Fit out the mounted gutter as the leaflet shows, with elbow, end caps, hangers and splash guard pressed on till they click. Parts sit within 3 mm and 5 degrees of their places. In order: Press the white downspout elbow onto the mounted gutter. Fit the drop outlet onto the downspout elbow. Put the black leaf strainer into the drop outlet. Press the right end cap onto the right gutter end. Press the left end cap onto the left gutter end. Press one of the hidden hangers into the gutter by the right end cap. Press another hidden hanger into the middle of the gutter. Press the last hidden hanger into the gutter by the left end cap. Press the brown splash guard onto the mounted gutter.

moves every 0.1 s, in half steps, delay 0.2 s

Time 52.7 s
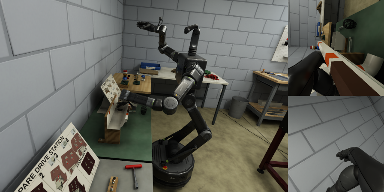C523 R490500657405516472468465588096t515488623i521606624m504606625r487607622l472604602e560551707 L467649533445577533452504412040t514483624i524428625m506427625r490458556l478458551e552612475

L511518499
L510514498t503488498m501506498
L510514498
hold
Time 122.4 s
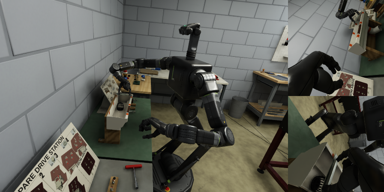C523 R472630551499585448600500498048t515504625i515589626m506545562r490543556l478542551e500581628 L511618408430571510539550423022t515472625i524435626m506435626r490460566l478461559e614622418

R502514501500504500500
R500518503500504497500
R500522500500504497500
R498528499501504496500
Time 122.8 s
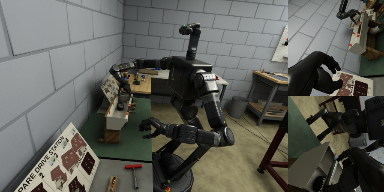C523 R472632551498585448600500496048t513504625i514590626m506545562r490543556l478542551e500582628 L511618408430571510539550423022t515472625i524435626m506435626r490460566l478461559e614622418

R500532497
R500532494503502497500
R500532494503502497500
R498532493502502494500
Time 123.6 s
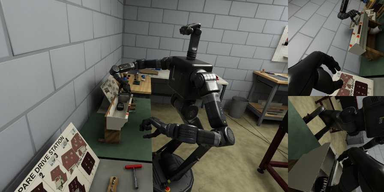C523 R472633552499585447600497492048t507505624i512590625m506545562r490543556l478542551e501583628 L512618409430571510539550423022t515472625i524435626m506435626r490460566l478461559e614622418

R501498493503492503500
R501492496502492504500
R501490498t502516499i502484500
Rt499516499
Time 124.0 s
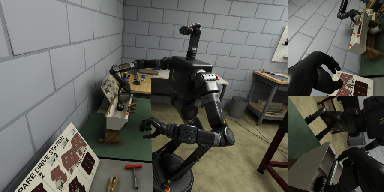C523 R472633552499585448600498495048t511504625i514590626m506545562r490543556l478542551e500583628 L512618408430571510539550423022t515472625i524435626m506435626r490460566l478461559e614622417

hold
Rt497516500
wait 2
Rt498508500i500492500
Rt501500500i500501500
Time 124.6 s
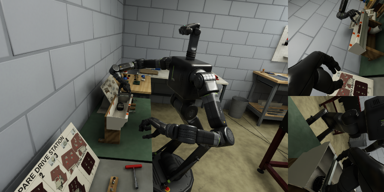C523 R472632551499585448600500497048t514504625i516590626m506545562r490543556l478542551e500582628 L511618408430571510539550423022t515472625i524435626m506435626r490460566l478461559e614622417

Rt500499500
Rt500498500i500501500
R502498501t500498500i500502500
Rt500498500
R500494503t500497500m500499503r500499502l500499502
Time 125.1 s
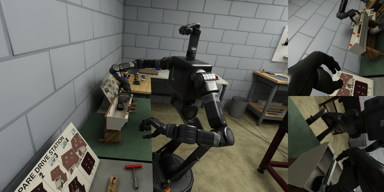C523 R472631551499585448600500497050t515503625i516592626m506545562r490543556l478542551e500582628 L511618408430571510539550423022t515472625i524435626m506435626r490460566l478461559e614622418

R500484506m500499506r500497504l500499503
R501464514i499501500r500498506l501498506
R501444523499502502500m500500506r500500504l501499504
R502436528497512503500t500499500i499502500m500500506r500500503l500500503
R503440532493528505500m500500505r500500502l500500502
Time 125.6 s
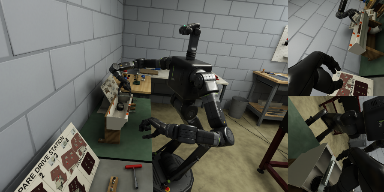C523 R472628552499585448600500498055t515499625i516594626m506544567r490540560l478540554e500581629 L511618408430571510539550423022t515472625i524435626m506435626r490460566l478461559e614622418

R505450534489542504500r500500502
R505458537486550504500m500500502r500500502
R506466535485552505500m500500501r500500502l501500501
R507470538485554505500
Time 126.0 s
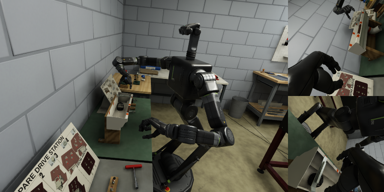C523 R472616558487583446598502479057t514498625i515596626m506544573r490541564l478540558e508576639 L511618408430571510539550423022t515472625i524435626m506435626r490460566l478461559e614622418

R508476539485554502500l500500501
R507482541484554500500l500499501
R508490542484554500500
R510496543486554498500
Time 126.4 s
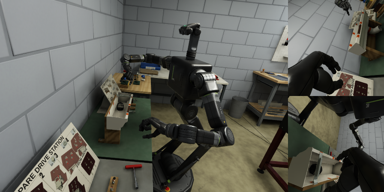C523 R473609566463577447583501444057t514498625i515596626m506544574r490541565l479540559e525571653 L511618408430571510539550423022t515472625i524435626m506435626r490460566l478461559e614622418

R510502546487556497500
R509510548488556495500
R509518550488556495500e586468514
R510526552490554494500
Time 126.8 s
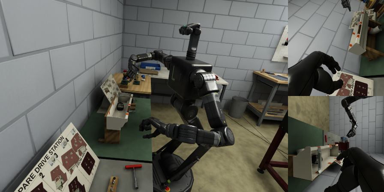C523 R474608576445572458554493416057t515498625i515596626m506544574r490541565l478539559e544562661 L512618409430571510539550423022t515472625i524435626m506435626r490460566l478461559e614622418

R511532555492554493500
R511540557494554492500
R509546559494556492500
R510552562495556490500
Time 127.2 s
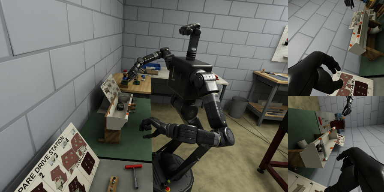C523 R476613588435573477517485403057t515498625i515596626m506544574r490541565l478539559e560556663 L512618409430571510539550423022t515472625i524435626m506435626r490460566l478461559e614622417

R510558562498554490500
R510564565499554489500
R508568566502556489500
R509572569504558490500e480498501
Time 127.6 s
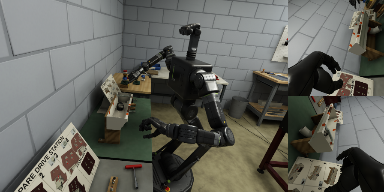C523 R478624602436577501476481405057t515498625i515596626m506544574r490541565l478539559e568552662 L512618408430571510539550423022t515472625i524435626m506435626r490460566l478461559e614622417

R507574568505556491500
R506576566505554491500
R506578566506556490500
R506578569508556491500
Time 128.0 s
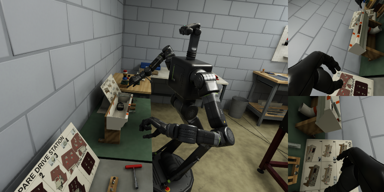C523 R481639617447581526440486422057t515498625i515596626m506544574r490541565l478539559e565553662 L512618408430571510539550423022t515472625i524435626m506435626r490460566l478461559e614622417

R504578568509556492500
R503578566511556494500
R501578568512556495500
R500576567514554496500
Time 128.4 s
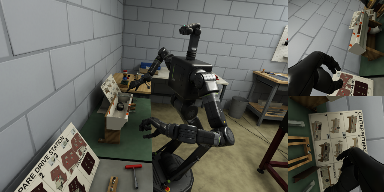C523 R483656632467582547413493451057t515498625i515596626m506544574r490541565l478539559e554559662 L512618409430571510539550423022t515472625i524435626m506435626r490460566l478461559e614622417

R499564555511548496500
R498548541508536497500
R497528524507522498500
hold
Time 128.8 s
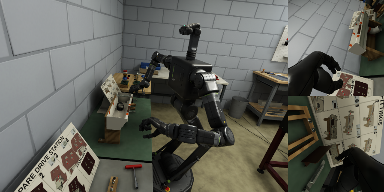C523 R485672646491578562401499487057t515498625i515596626m506544574r490541566l478539559e540570659 L512618409430571510539550423022t515472625i524435626m506435626r490460566l478461559e614622417

hold
hold
hold
hold
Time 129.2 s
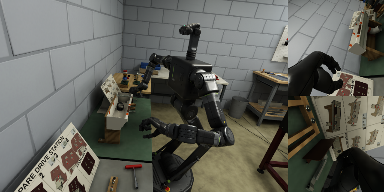C523 R485675650497576565400500496057t515498625i515596626m506544574r490541565l478539559e536573658 L512618409430571510539550423022t515472625i524435626m506435626r490460566l478461559e614622417

hold
R497500497
hold
R496500499
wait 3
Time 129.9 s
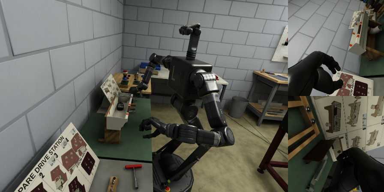C523 R484675649497576565400500496057t515498625i515596626m506544574r490541565l478539559e535573657 L512618409430571510539550423022t515472625i524435626m506435626r490460566l478461559e614622417

R497512503
R496528507498500499500
R494542513
R491548516
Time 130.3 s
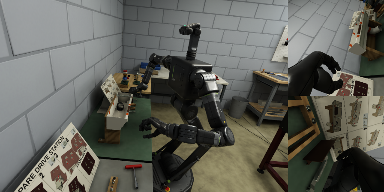C523 R484676649497576565400500496057t515498625i515596626m506544574r490541565l478539559e535574657 L512618409430571510539550423022t515472625i524435626m506435626r490460566l478461559e614622417

R490544515
R491534511
R495522506
R497512503
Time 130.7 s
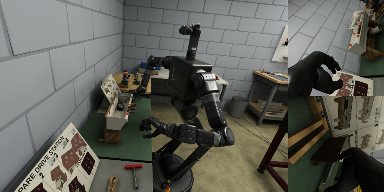C523 R482686653498577564400500496057t515498625i515596626m506544574r490541565l478539559e531579655 L511618409430571510539550423022t515472625i524435626m506435626r490460566l478461559e614622417

hold
Rt502499500
hold
Rt502503500i501497500
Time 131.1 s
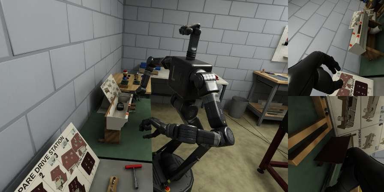C523 R482689653498577564400500496056t513498625i515596626m506544574r490541565l478539559e529581653 L512618408430571510539550423022t515472625i524435626m506435626r490460566l478461559e614622417

hold
hold
Rt501497500i500497500
Ri500497500
Ri500497500
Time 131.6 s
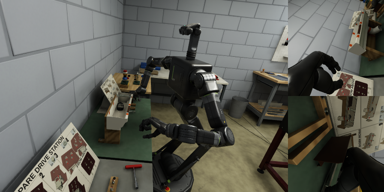C523 R482689654498577564400500496053t514500625i515593626m506544574r490541565l478539559e529581653 L512618409430571510539550423022t515472625i524435626m506435626r490460566l478461559e614622417

Ri500497500
Ri500497500
Rt501499500i500497500
Ri500497500
Ri500496500
